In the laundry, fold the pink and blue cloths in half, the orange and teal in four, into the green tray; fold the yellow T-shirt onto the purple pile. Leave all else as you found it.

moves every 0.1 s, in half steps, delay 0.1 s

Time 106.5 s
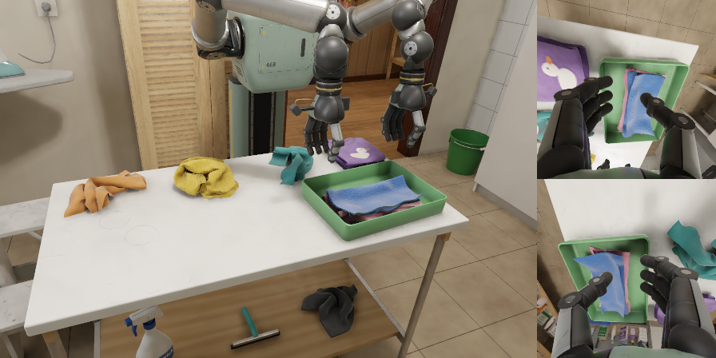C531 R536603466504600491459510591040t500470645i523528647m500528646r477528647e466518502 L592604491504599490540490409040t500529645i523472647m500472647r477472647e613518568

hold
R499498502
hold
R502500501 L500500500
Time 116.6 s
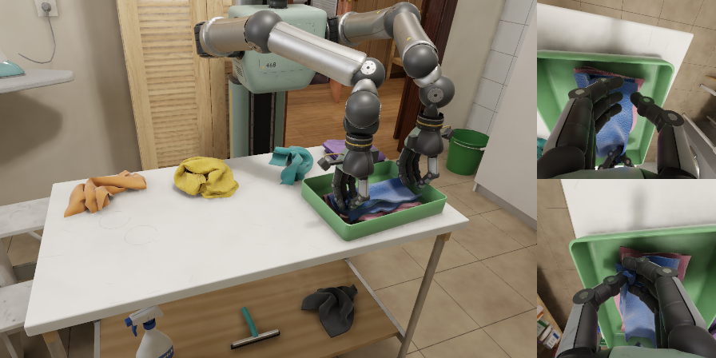C531 R552626445503600493459507591004t500493642i523503644m500515647r477507645e497541503 L598624467503600495540495409010t500515645i523487647m500487646r477486646e593538546

R502474510498500499500 L496486498t500502500i500498500m500498500r500499500
R502470510 L496488500t500505500i500495500m500495500r500496500
R500466509 L496490500t500502500i500498500m500498500r500498500
R501462512 L494490499t500505500i500495500m500495500r500495500
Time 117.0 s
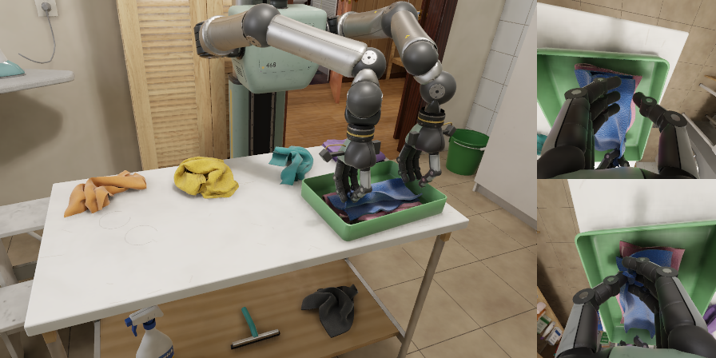C531 R553621446503600492459509591004t500493642i523503644m500515647r477507645e496537503 L598621466503600495540495409018t500519645i523483647m500483646r477483646e591537545

R502462513498500499500 L494492499t500502500i500499500m500499500r500498500
R504458514 L496492500t500505500i500496500m500496500r500495500
R502458513 L493494501t500502500i500499500m500498500r500498500
R503462511 L493494501t500505500i500495500m500495500r500495500
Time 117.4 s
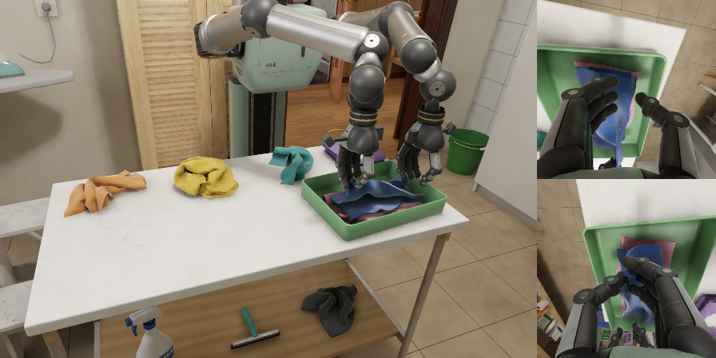C531 R554613448504600491459510591004t500493642i523503644m500515647r477507645e495532505 L597620465503600495540495409025t500522645i523480647m500480647r477479647e589538544

R502474510 Lt500507500i500493500m500493500r500493500
R501484507 L498498504t500507500i500492500m500493500r500493500
R498494504498500499500 Lm500495500r500495500
Lt500503500m500497500
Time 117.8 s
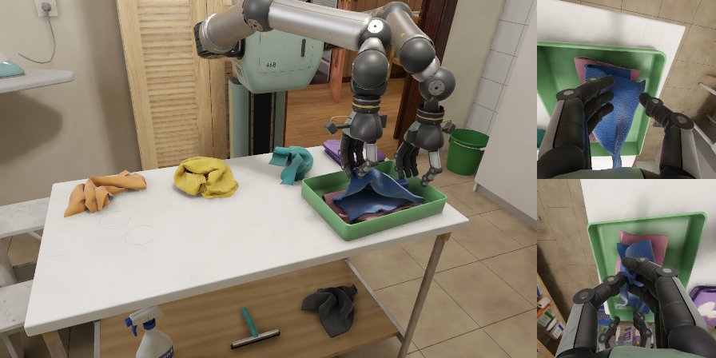C531 R555607449504600491459510591004t500493642i523503644m500515647r477507645e496529507 L596619464503600495540495409036t500527645i523474647m500474647r477474647e587538544

hold
hold
hold
hold
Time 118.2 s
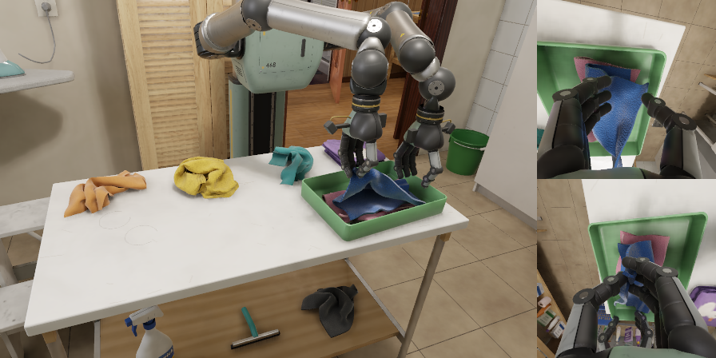C531 R555607449504599490460510591004t500493642i523503644m500515647r477507645e495529506 L596619464503600495540495409043t500531645i523470647m500470647r477470647e587538544

hold
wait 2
R495498509
R492496514 L499496506t500501500r500499500
R487492520 L500492509
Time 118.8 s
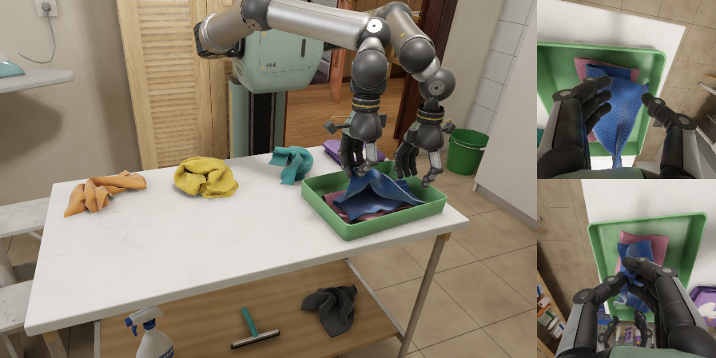C531 R554607450504599491459510591004t500493642i523503644m500515647r477507645e495528506 L596619464503600495540495409044t500531645i523470647m500470647r477470647e587538544

R486490526 L500490509
R485490528 L500490509
R485492528 L500490509i500499500m500499500
R484492525 L500490509
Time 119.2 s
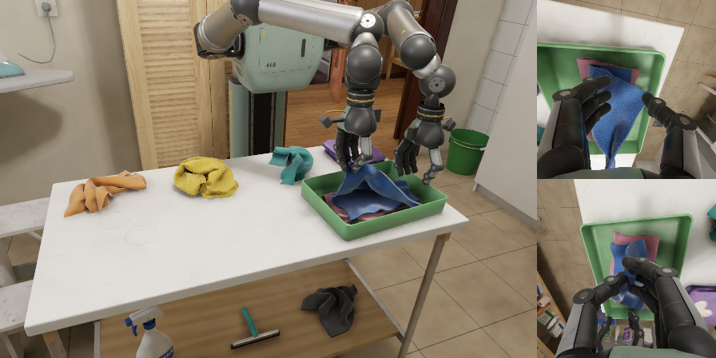C531 R552605454504599490459511591004t500493642i523503644m500515647r477507645e488525505 L596617465503600495540495409044t500532645i523470647m500470647r477470647e588536544

R484490525 L500492509
R488492523 L501492507
R491494518 L501494507
R495496509502500501500
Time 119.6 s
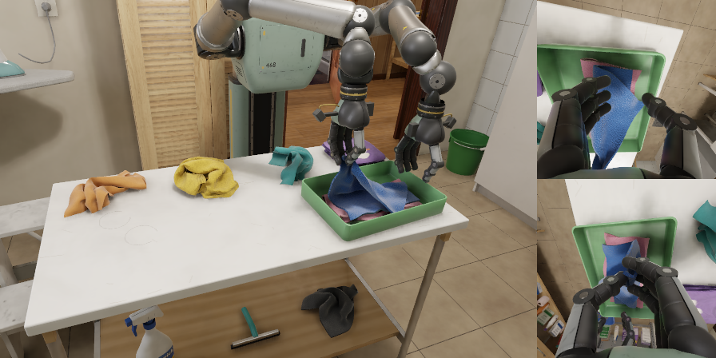C531 R549604459504599490460511591004t500493642i523503644m500515647r477507645e482522504 L596616466503600495540495409045t500532645i523469647m500469647r477470647e589535545

R498498504 L500498504
hold
hold
hold
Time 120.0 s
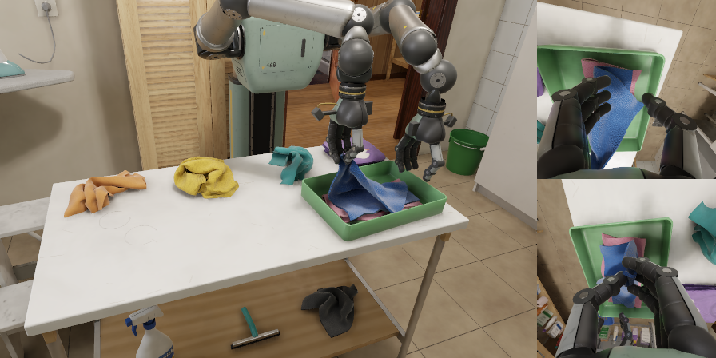C531 R549604460504600491459510591004t500493642i523503644m500515647r477507645e482522504 L596615466503600495540495409045t500532645i523469647m500469647r477470647e589534545

hold
hold
R501498503
hold
R499498502
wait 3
R504492500498500499500 L502496508t500501500i500499500m500499500r500499500
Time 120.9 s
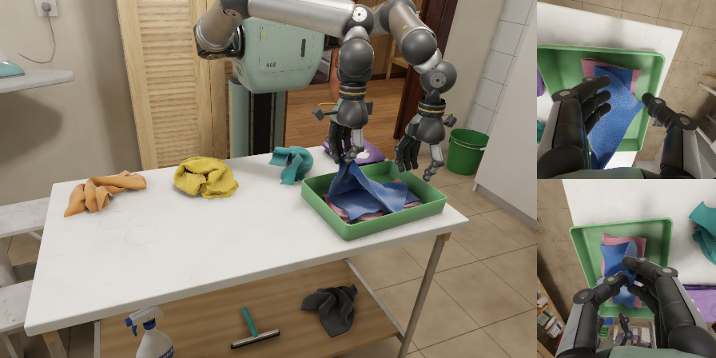C531 R549603460504600491459510591004t500493642i523503644m500515647r477507645e482522504 L596615466503600495540495409045t500532645i523469647m500469647r477470647e589534545

R512484495496500498500 L507494513t500502500r500498500
R516474491496500498500 L514490517498500499500t500503500i500498500m500498500
R519466490495500497500 L516490520t500502500
R519464490494500499500 L516490520498500499500t500503500i500497500m500497500r500497500
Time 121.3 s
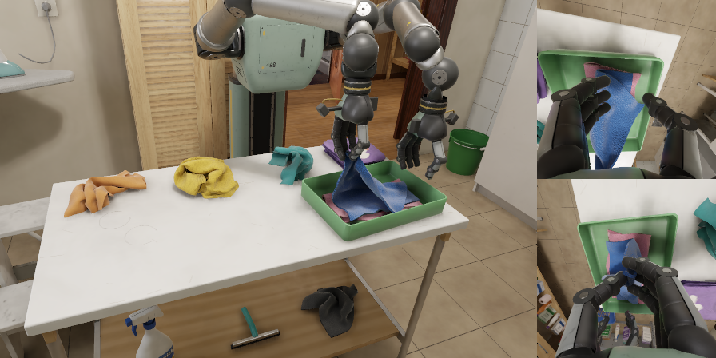C531 R552599458505599489460512591004t500493642i523503644m500515647r477507645e484521505 L599614468503600495540494409048t500534645i523468647m500468647r477468647e593533547

R517464489494500499500 L514488517496500498500t500501500i500498500m500498500r500498500
R514462491495500497500 L512488516t500503500i500497500m500497500r500497500
R510462494495500497500 L509490516497500501500t500502500i500499500m500499500r500499500
R508462493493500496500 L508488515496500500500t500503500i500498500m500498500r500498500
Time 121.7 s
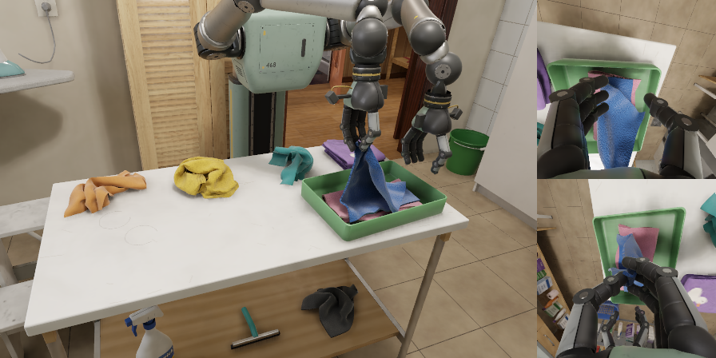C531 R556591455506599485460517590004t500493642i523503644m500515647r477507645e489519508 L602612471504600493540492409052t500535645i523466647m500466647r477466647e599530551

R507462495493500496500 L509488514t500502500
R505458496493500496500 L507490513498500499500t500502500i500498500m500498500r500498500
R503458495492500498500t500508497e510482519 L507492513498500499500
R503460495492500498500e510482519 L506492510496500498500i500498500m500498500r500498500
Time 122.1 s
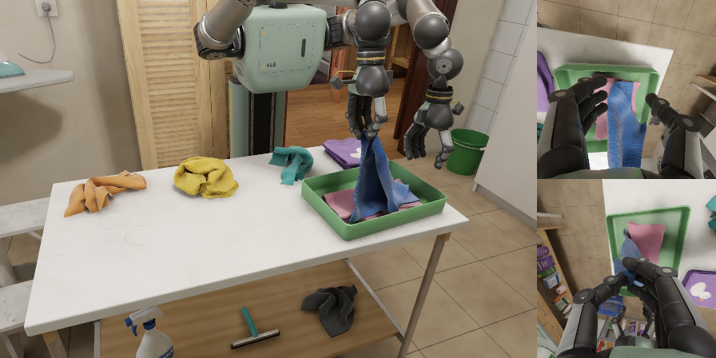C531 R557583453509598480460522589004t500493642i523503644m500515647r477507645e490515511 L604610473504599490540490409056t500537645i523464647m500464647r477464647e604527555

R504456497493500496500r500497499 L506490510t500502500
R503456499493500496500m500490497 L505490512498498499500
R500458500493500496500i500499500 L502492510498500499500i500499500m500499500r500499500
R498466499495500497500 L501494507498500499500
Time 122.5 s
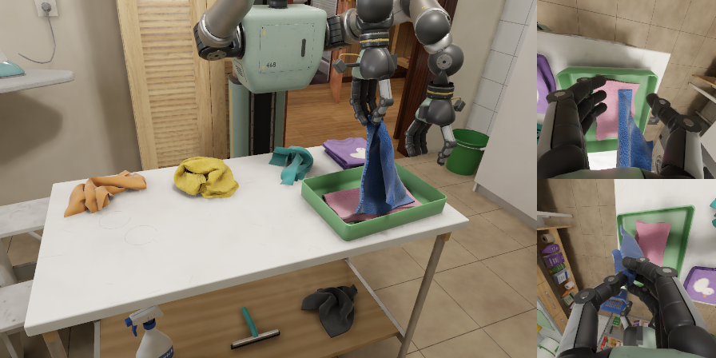C531 R559575452511596475461527588004t500493643i523503644m500515647r477507645e490511515 L605609475505599489540488409058t500539645i523463647m500463646r477463647e607526558

R497474501496500498500 L500496504498500499500
R498486504t500508496r500497499
R498494504498500499500 L498498504
hold
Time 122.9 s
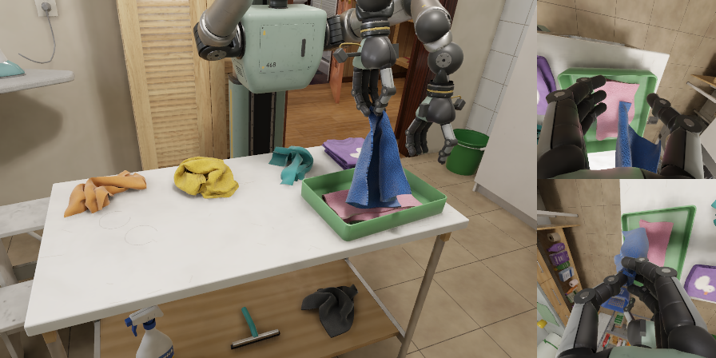C531 R559569452512595472461530587004t500493643i523502644m500515647r477507645e490508517 L606608476506599488540486409059t500539645i523463647m500463646r477463646e608525559

hold
hold
hold
hold
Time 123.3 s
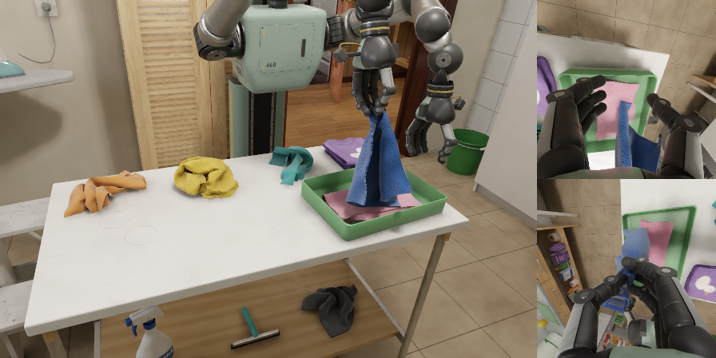C531 R559569452512595472461531587004t500493643i523502644m500515647r477507645e489508516 L606608476506599488540486409059t500539645i523463647m500463646r477463646e608525559

L497498501
hold
hold
hold
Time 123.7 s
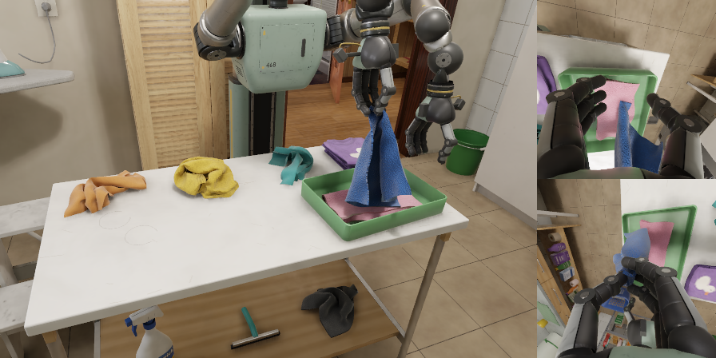C531 R559569452512595472461531587004t500493643i523502644m500515647r477507645e489508516 L606608476506599488540486409059t500539645i523463647m500463646r477463646e608525559

hold
hold
hold
hold
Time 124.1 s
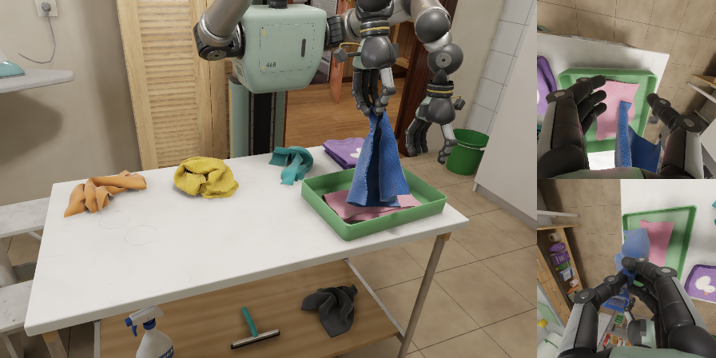C531 R559569452512595472461531587004t500493643i523502644m500515647r477507645e489508516 L606608476506599488540486409059t500539645i523463647m500463646r477463646e608525559

hold
hold
hold
hold
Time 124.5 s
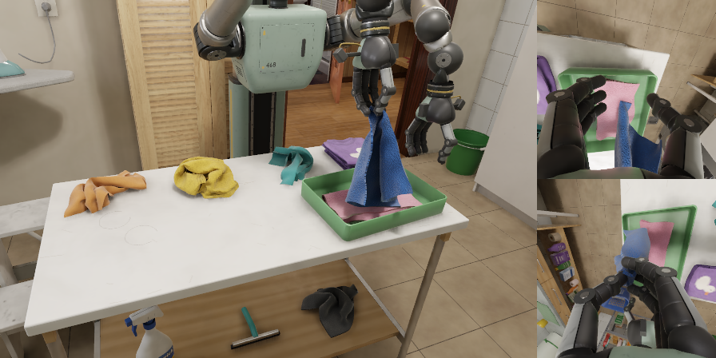C531 R559569452512595472461531587004t500493643i523502644m500515647r477507645e489508516 L606608476506599488540486409059t500539645i523463647m500463646r477463646e608525559

hold
hold
hold
hold
